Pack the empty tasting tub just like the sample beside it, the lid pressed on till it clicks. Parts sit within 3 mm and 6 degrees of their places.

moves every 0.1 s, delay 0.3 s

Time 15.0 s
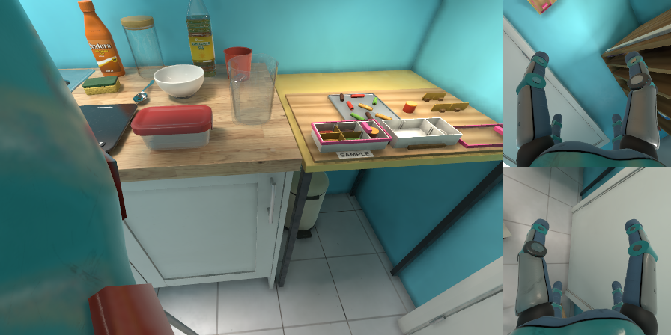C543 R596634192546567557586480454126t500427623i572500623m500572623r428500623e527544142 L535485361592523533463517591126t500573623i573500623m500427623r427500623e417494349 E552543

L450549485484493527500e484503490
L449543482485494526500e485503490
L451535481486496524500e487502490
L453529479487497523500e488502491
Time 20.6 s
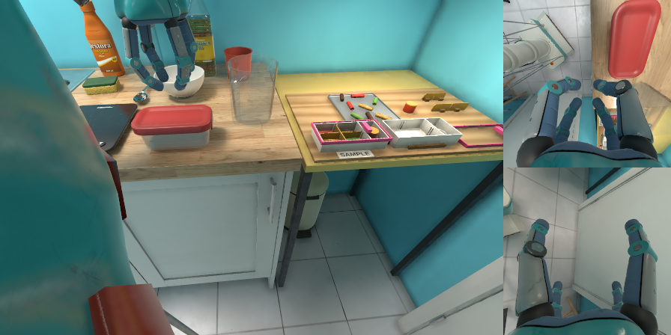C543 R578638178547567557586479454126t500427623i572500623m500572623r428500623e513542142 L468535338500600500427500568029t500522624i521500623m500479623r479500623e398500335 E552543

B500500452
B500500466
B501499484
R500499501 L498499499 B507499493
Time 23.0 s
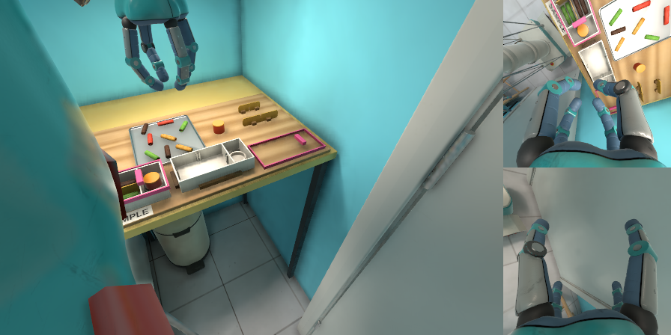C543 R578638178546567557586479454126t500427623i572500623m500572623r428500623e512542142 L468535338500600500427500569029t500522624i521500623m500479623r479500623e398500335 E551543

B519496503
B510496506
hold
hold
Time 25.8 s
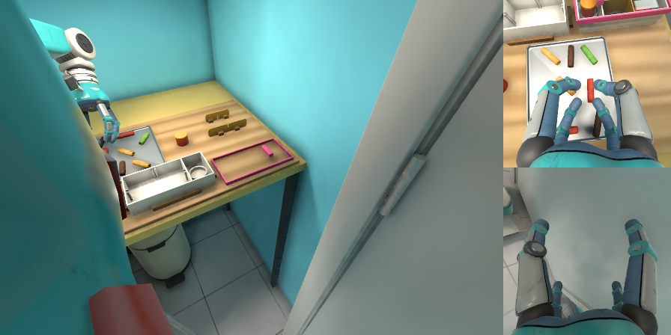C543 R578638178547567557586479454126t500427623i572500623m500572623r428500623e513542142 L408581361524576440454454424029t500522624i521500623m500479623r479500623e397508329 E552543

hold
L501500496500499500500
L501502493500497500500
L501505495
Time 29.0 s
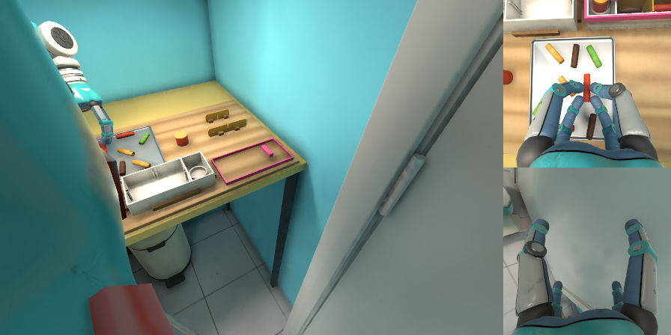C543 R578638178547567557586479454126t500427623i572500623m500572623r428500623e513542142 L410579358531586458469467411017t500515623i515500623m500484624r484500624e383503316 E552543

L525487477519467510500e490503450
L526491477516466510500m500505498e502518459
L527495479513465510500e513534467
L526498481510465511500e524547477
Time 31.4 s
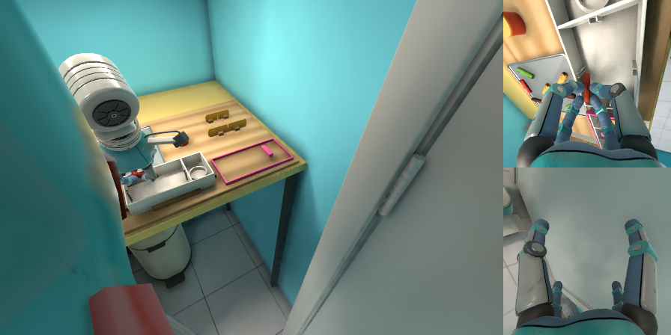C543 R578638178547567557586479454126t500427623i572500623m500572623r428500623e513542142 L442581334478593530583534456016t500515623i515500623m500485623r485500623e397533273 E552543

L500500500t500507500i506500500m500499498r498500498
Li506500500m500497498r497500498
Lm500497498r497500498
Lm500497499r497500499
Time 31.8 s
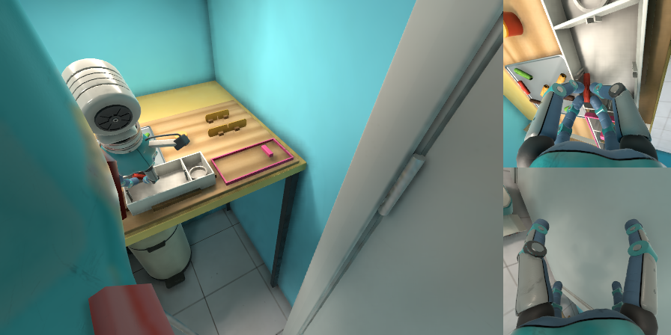C543 R578638178547567557586479454126t500427623i572500623m500572623r428500623e513542142 L442582334478593530583534456017t500515623i515500623m500485623r485500623e396533274 E552543

Lm500497500r497500500
Lm500497502r498500502
Lr498500502
hold
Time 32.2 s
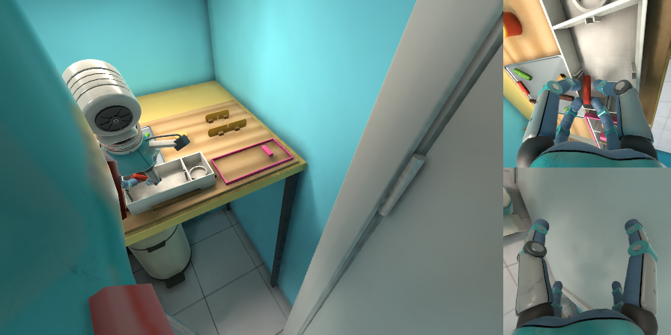C543 R578638178547567557586479454126t500427623i572500623m500572623r428500623e513542142 L442582334478593530583534456026t500521623i521500623m500482621r481500621e397533274 E552543

hold
L500496500
L500493500t500504500i505500500m500496500r496500500
L498490500497503503500t500512500i513500500m500488500r488500500
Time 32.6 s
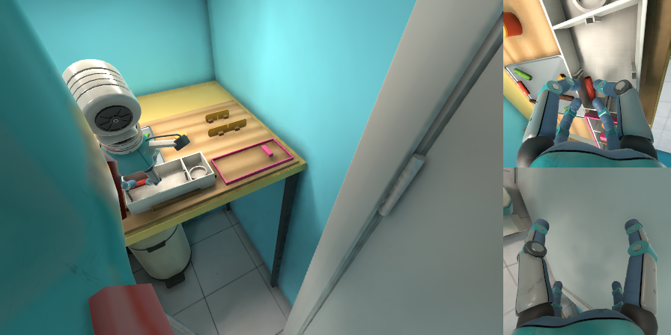C543 R578638178547567557586479454126t500427623i572500623m500572623r428500623e513542142 L442582334478593530583534456029t500521623i521500623m500479623r479500623e397533274 E552543

L497488500492506506500t500517500i518500500m500482500r482500500
L496487500488509509500
L494488500485512511500r491500500
L493490500483512511500e499495535
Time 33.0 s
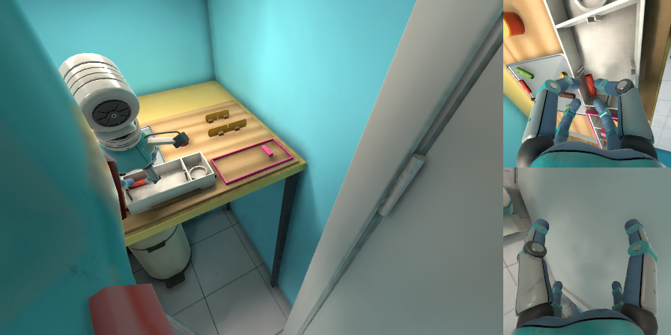C543 R578638178547567557586479454126t500427623i572500623m500572623r428500623e513542142 L442580334477593529582534454037t500526624i525500623m500475623r475500623e396533275 E552543

L495492500483512510500t500501500e489482551
L495495500482512509500e484468563
L493496499480512510500e488464562
L492497499479512509500e497469551
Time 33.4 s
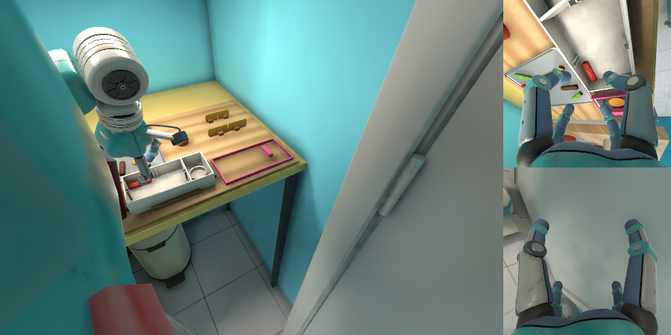C543 R578638178547567557586479454126t500427623i572500623m500572623r428500623e513542142 L439576333467593514568533435065t500539623i539500623m500461623r461500623e396532287 E552543

L492499499479512508500e504477539
L493502499479511507500e507481533
L494504499481510506500e508482529
L495504499487507503500e506485521
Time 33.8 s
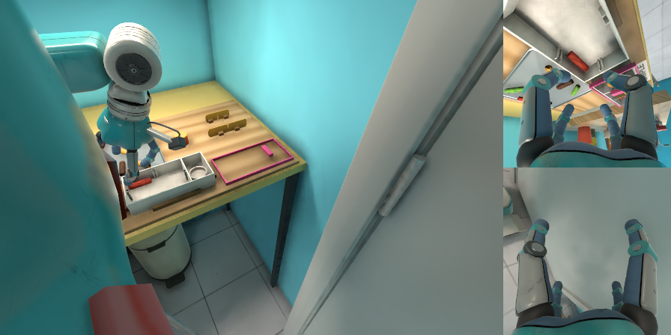C543 R578638178547567557586479454126t500427623i572500623m500572623r428500623e513542142 L436574333455589495550521416066t500539623i540500623m500460623r461500623e392519312 E552543

L496504499494503501500e502490512
L497504499e500494506
L498503499e500495504
L500502500e501496503
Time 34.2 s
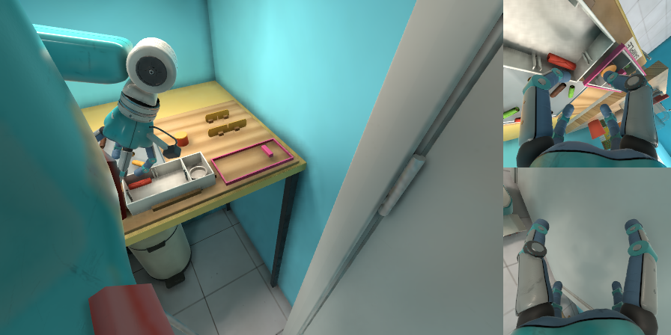C543 R578638178547567557586479454126t500427623i572500623m500572623r428500623e513542142 L433576332446582480536501407066t500539623i540500623m500460623r461500623e395511324 E552543

hold
L500499500
hold
hold
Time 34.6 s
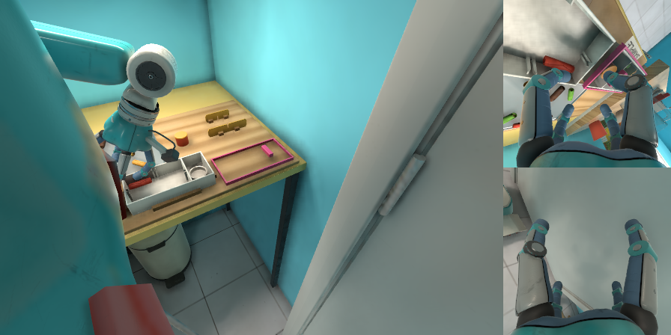C543 R578638178547567557586479454126t500427623i572500623m500572623r428500623e513542142 L432577332446581479536500407066t500539623i540500623m500460623r461500623e395509326 E552543

hold
L500503500500501500500
L499506500e502498504
L499506500500501500500e502496506
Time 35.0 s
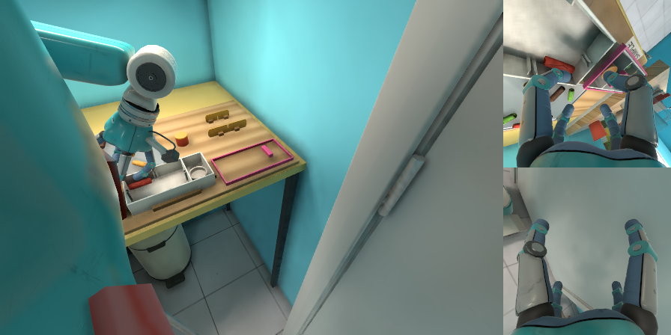C543 R578638178547567557586479454126t500427623i572500623m500572623r428500623e513542142 L432578332446581479536500407066t500539623i540500623m500460623r461500623e395509326 E552543

L499503501e502495506
hold
L500500500
L501500501
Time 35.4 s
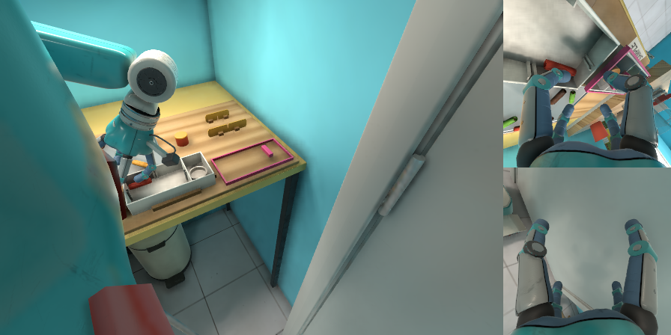C543 R578638178547567557586479454126t500427623i572500623m500572623r428500623e513542142 L432579332445581480535500406066t500539623i540500623m500460623r461500623e396508327 E552543

L502499501e503496506
L503499501e504494508
L503499502e504495507
L502499501
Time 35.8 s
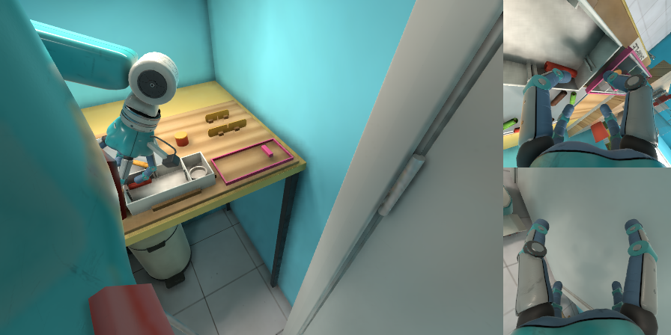C543 R578638178547567557586479454126t500427623i572500623m500572623r428500623e513542142 L432580332445581480534500406066t500539623i539500623m500460623r461500623e396507328 E552543

hold
L500496500
L500493500e500492505
L500491500e500488508
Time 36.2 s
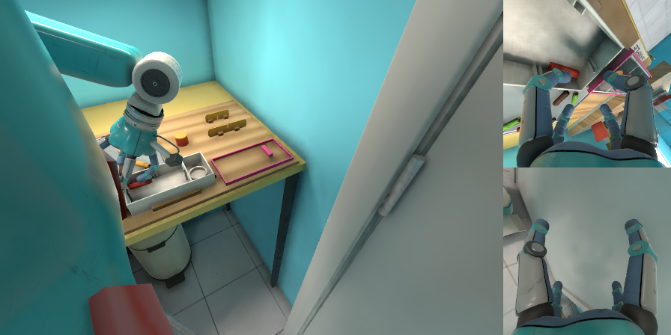C543 R578638178547567557586479454126t500427623i572500623m500572623r428500623e513542142 L433580333445581480534500406066t500539623i539500623m500460623r461500623e397506331 E552543

L500491499e500489507
L500494500e500493504
L500497500
hold
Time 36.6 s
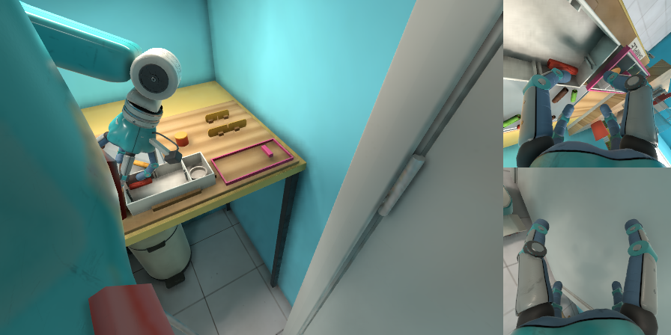C543 R578638178547567557586479454126t500427623i572500623m500572623r428500623e513542142 L433578333445581480534500406066t500539623i539500623m500460623r461500623e397503333 E552543

hold
hold
L498500500500504502500
L497501500499508504500e507500506
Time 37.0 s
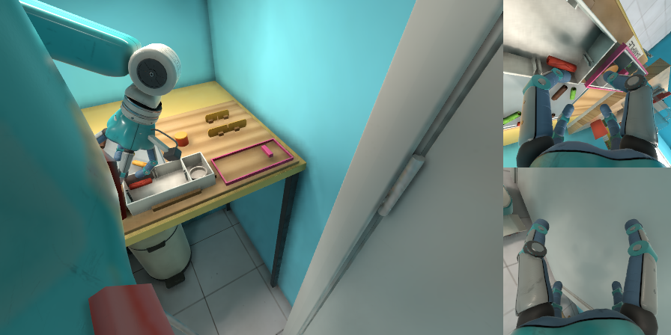C543 R578638178547567557586479454126t500427623i572500623m500572623r428500623e513542142 L433577333445581480534500406066t500539623i539500623m500460623r461500623e398501334 E552543

L497501500498510505500e510498510
L497501501499510505500
L498503500
L499505499500502501500
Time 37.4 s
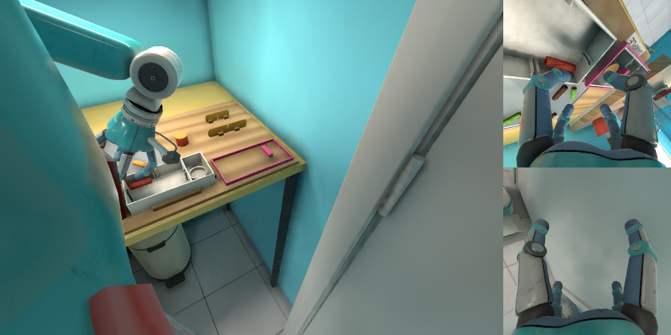C543 R578638178547567557586479454126t500427623i572500623m500572623r428500623e513542142 L432577333442580483529500404066t500539623i539500623m500460623r461500623e399501335 E552543

L499505500
L500503500
hold
L500500500
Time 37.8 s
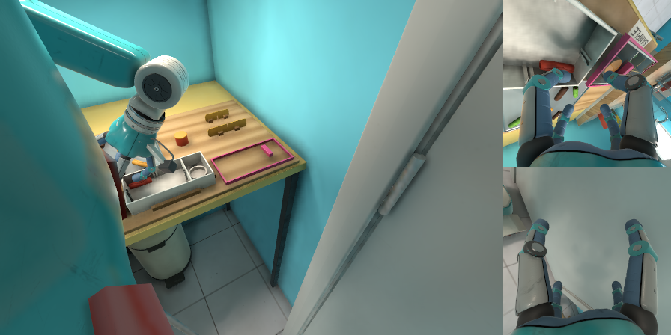C543 R578637178547567557586479454126t500427623i572500623m500572623r428500623e513542142 L431578333437577487520500402066t500539623i539500623m500460623r461500623e401502337 E552543

L501500501
L503500502i502500501
L504499502
L504499502i503500501
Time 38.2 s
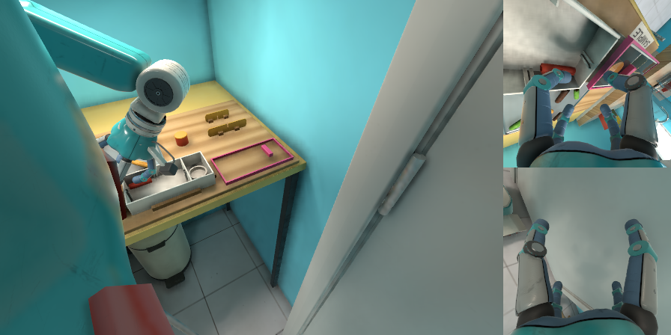C543 R578637178547567557586479454126t500427623i572500623m500572623r428500623e513542142 L431579333437577488520501402066t500539623i538500623m500460623r461500623e402502336 E552543

L504499502i504500500
L504499502
Li504500500
hold
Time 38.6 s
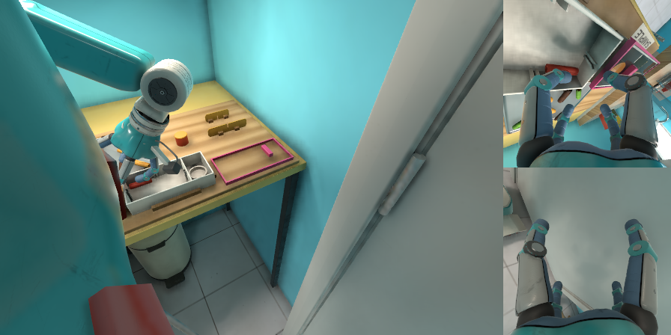C543 R578637178547567557586479454126t500427623i572500623m500572623r428500623e513542142 L433579334437577488520501402066t500539623i538500623m500460623r461500623e403503337 E552543

L500497500e501495503
L500494500e502491506
L500491500i501500500e501490506
L500491500i499500500e500491505
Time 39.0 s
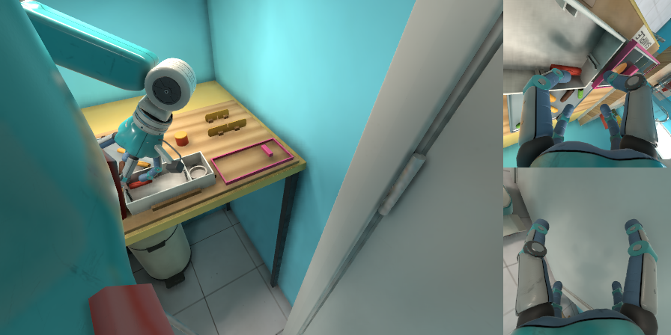C543 R578637178547567557586479454126t500427623i572500623m500572623r428500623e513542142 L434579334437577488520500402066t500539623i539500623m500460623r461500623e403504337 E552543

L499494499i498500500e500494503
hold
L500498500
hold
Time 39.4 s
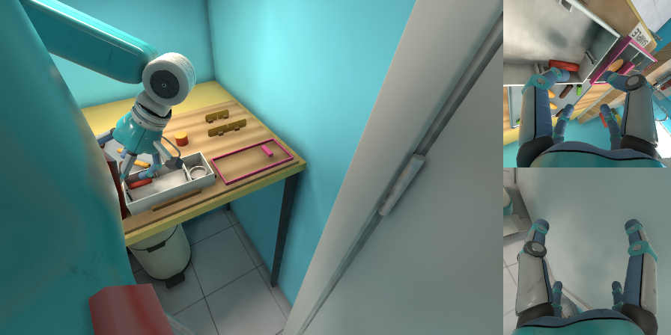C543 R578638178547567557586479454126t500427623i572500623m500572623r428500623e513542142 L434577334437577488520501402066t500539623i541500623m500460623r461500623e404500339 E552543

hold
hold
L496501498
L493503496499500500500
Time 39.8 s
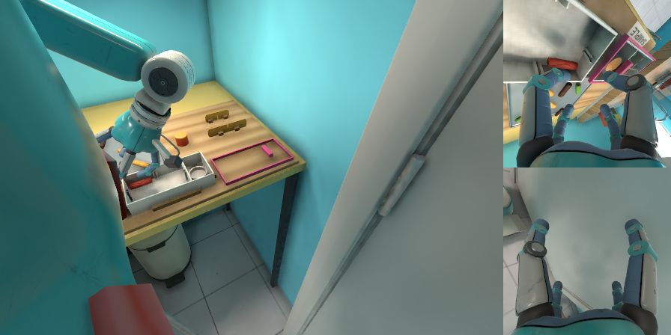C543 R578638178547567557586479454126t500427623i572500623m500572623r428500623e513542142 L434576334437577488520501402066t500539623i540500623m500460623r461500623e404499340 E552543

L494505497
L497506499
L500506500
L500504500
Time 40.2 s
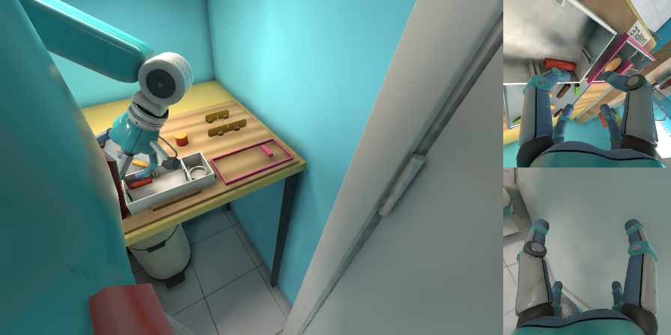C543 R578638178547567557586479454126t500427623i572500623m500572623r428500623e513542142 L432577333437577487520500402066t500539623i540500623m500460623r461500623e403499339 E552543

hold
L500500500
L501500500i502500500
L503499501i503500500
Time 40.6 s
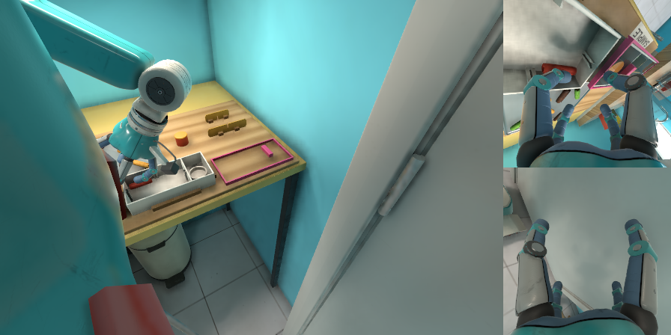C543 R578638178547567557586479454126t500427623i572500623m500572623r428500623e513542142 L432580333437576487520500402066t500539623i538500623m500460623r461500623e403501339 E552543

L504499502
L504499502i504500501
L503499502
L503499502
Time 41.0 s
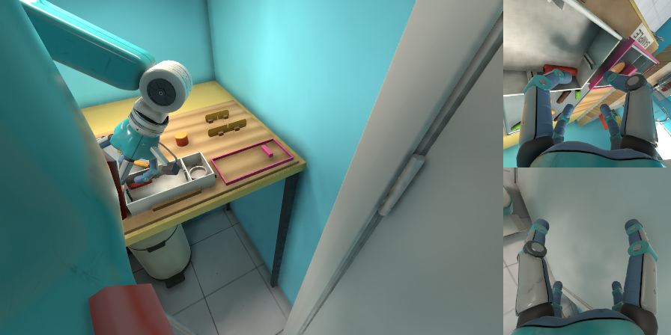C543 R578638178547567557586479454126t500427623i572500623m500572623r428500623e513542142 L432580333437576487520500402066t500539623i538500623m500460623r461500623e404501339 E552543

hold
hold
L500497500i504500500
L500494500
